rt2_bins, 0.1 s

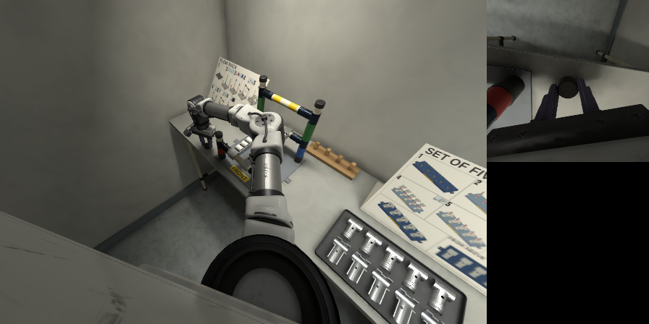R 762 377 34, 0 0 -100, 14 99 0, 33. Base. Camera 244 23 618, 61 19 -77, 29 -96 0

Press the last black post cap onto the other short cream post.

0 128 128 145 128 128 122 204 128 128 128
